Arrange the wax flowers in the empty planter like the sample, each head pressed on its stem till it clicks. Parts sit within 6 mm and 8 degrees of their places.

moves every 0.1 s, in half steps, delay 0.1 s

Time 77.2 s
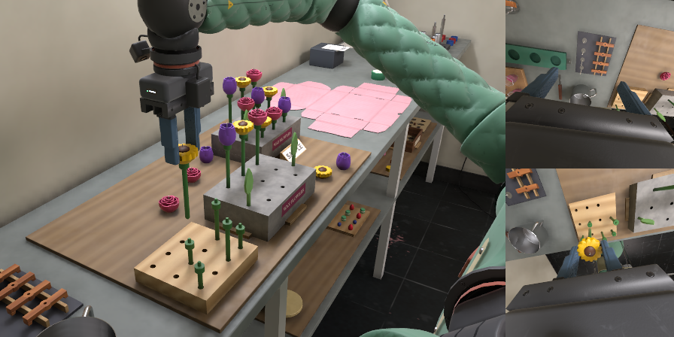C528 R476576413500600499547501588041e549537513 L395571387500600500557500582110e448544276

R554456592500490500500e566510558
R556470593501490498500e568518558
R557480595501492498500e569526559
R556490597501492498500e571532560
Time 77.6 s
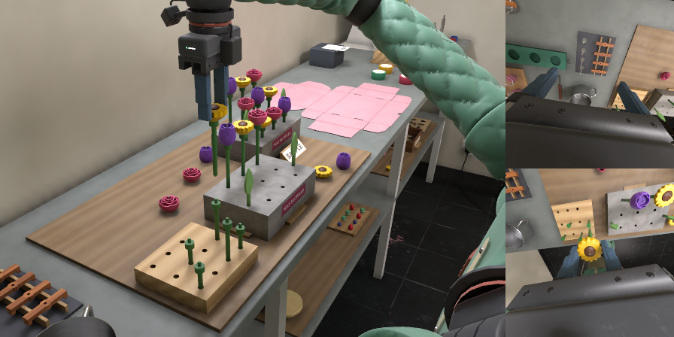C528 R488567435500600500541500591041e568538528 L395571387500600500557500582110e448544275

R555500599500492500500e573540561
R559508601500490500500e577544558
R558518598500490500500e578548555
R555524594500492500500e576550549
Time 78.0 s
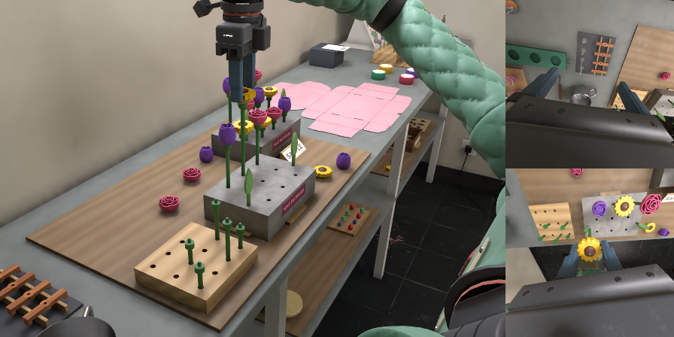C528 R497569453500600499535501594041e582543538 L395571387500600500557500582110e448544275

R554534592501492498500e575554547
R553540589503492499500e576560545
R548546580502492501500e570554535
R541546568500494500500
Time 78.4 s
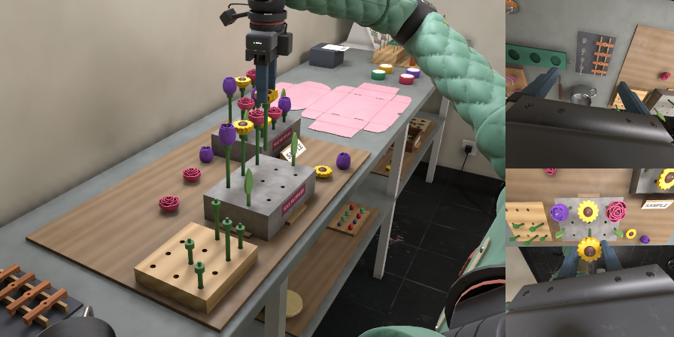C528 R509578474500600500529500596041e603556550 L395571387500600500557500582110e448544275

R530538549500496500500
R521530534500496500500
R511516519
R506508510
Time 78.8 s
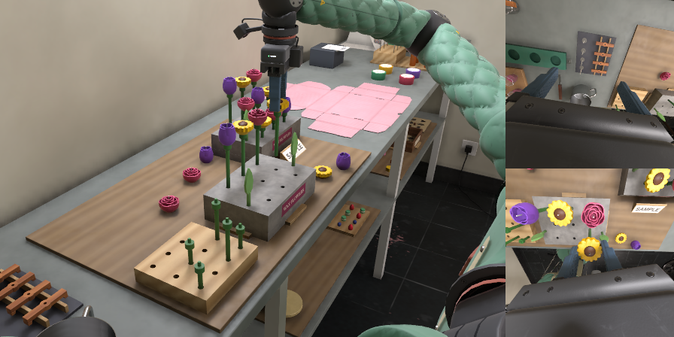C528 R513585482500600499526501596041e612562554 L395571387500600500557500582110e448544275

hold
R504498500
hold
hold
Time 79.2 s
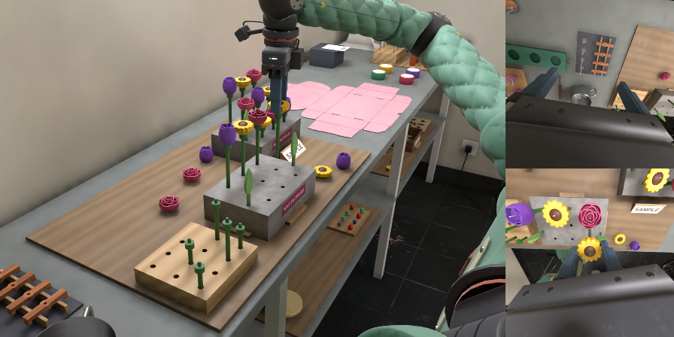C528 R514585482500600500526500596041e612563554 L395572387500600500557500582110e448544275

R502510501
R501522503
R501528503
R502528501
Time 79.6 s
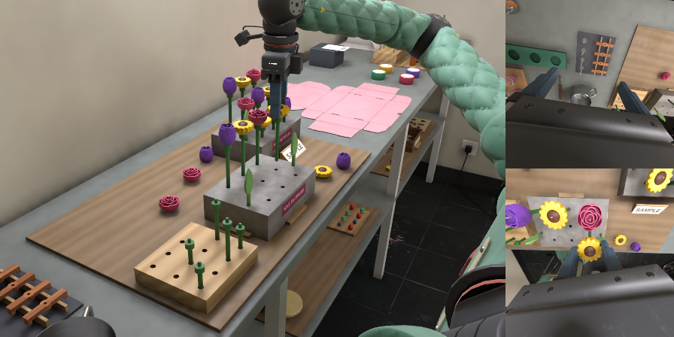C528 R513589483500600500526500596041e612564554 L395571387500600500557500582110e448544275

R503524499e496508500
R503520499e496508500
R504518500
R504524502
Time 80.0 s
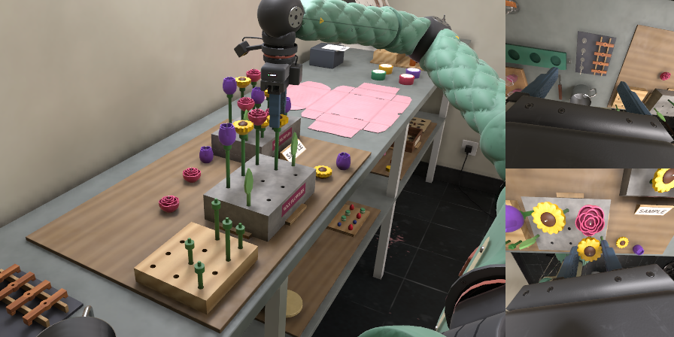C528 R513594483500600500526500596041e613566555 L395571387500600500557500582110e448544275

R504532502
R504538502
R504534500
R503520499
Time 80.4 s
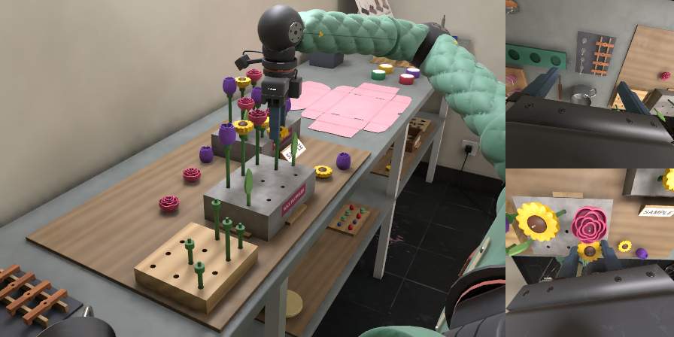C528 R513601483500600499526500596041e613570556 L395571387500600500557500582110e448544275

R502508501
hold
hold
R503500499502500501510
R503500499502500501508
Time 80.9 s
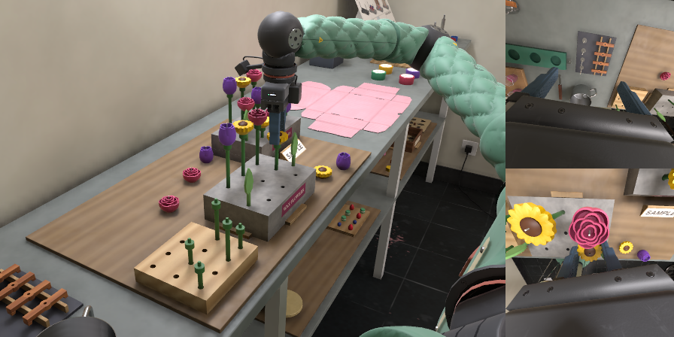C528 R513603483500600500526500596041e613571556 L395571387500600500557500582110e448544275

hold
hold
hold
hold
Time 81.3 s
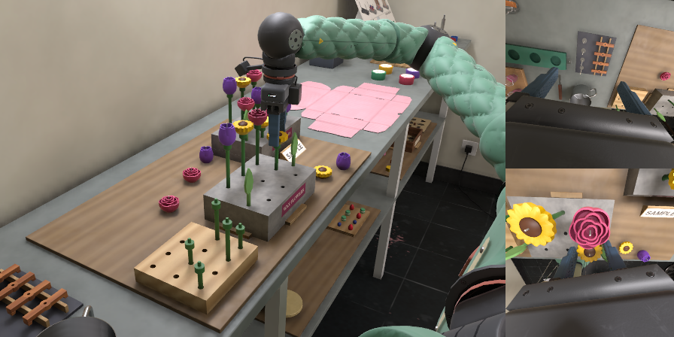C528 R513603483500600500526500596049e613571556 L395572387500600500557500582110e448544275

hold
hold
R504484502
R504468502e493488497
R507444503e498474495
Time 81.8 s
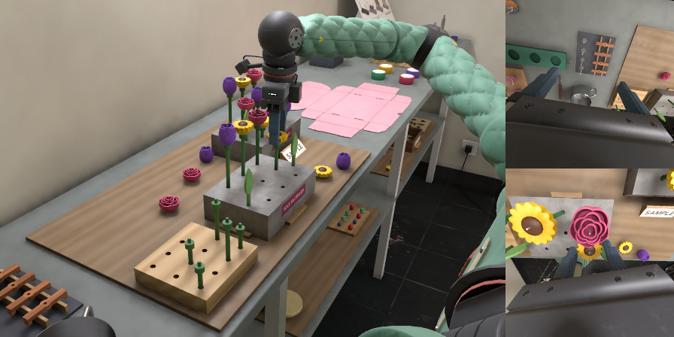C528 R513602483500600500526500596049e613571556 L395572387500600500557500582110e448544275

R514432509
R529442518
R544466529500500500503
R562498542
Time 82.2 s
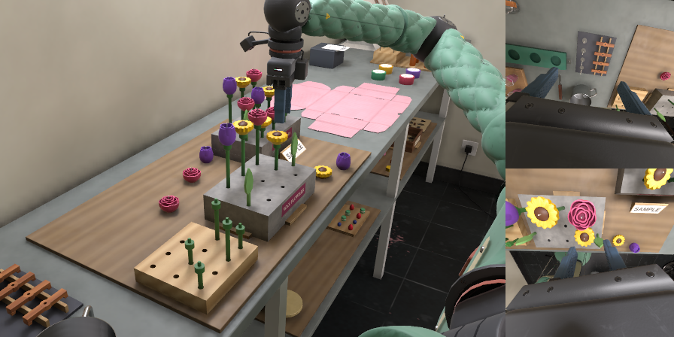C528 R518590486500600500526500596049e619566556 L395572387500600500557500582110e448544275

R573522552e583534511
R578542555e595542509
R577552552e595546505
R572560549e592550501
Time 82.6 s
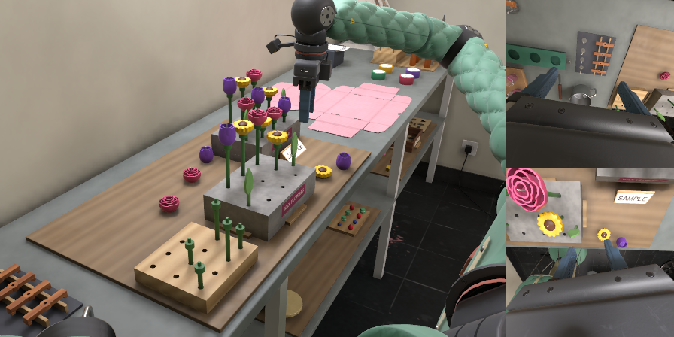C528 R531596496500600500526500596052e634571557 L395571387500600500557500582110e448544275

R570566548e597548497
R569568546
R567568545
R560564542
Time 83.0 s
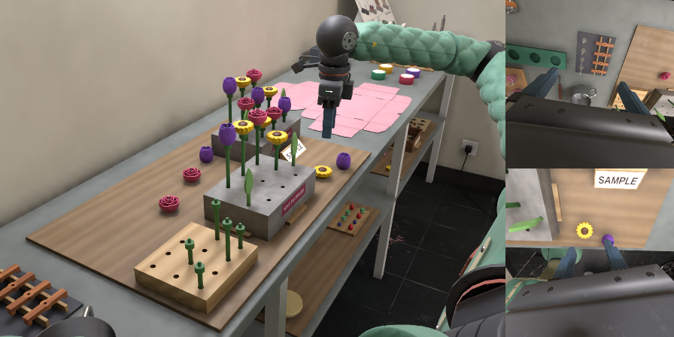C528 R546610506500600500526500596052e656581557 L395571387500600500557500582110e448544275

R552556535
R539542525
R527532517
R515516509
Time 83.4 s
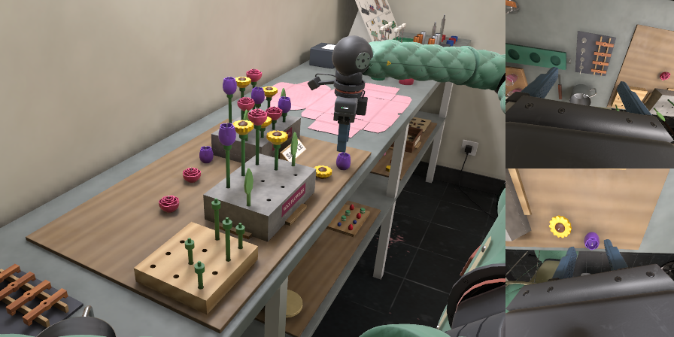C528 R555622513500600500526500597052e672588553 L395571387500600500557500582110e448544275

R507506503
hold
hold
hold
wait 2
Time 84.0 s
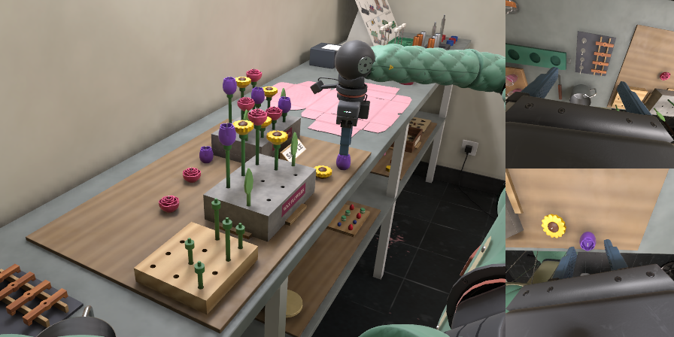C528 R557623514500600500526500596052e675589552 L395571387500600500557500582110e448544275

R499496497
hold
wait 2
R500510496
R499524493
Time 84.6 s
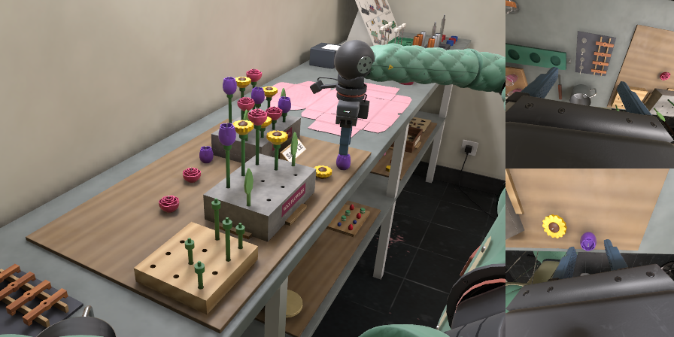C528 R556623514500600500526500596052e675589552 L395571387500600500557500582110e448544275

R497538492498498499500
R498544495
R500538496
R502522496e495502502
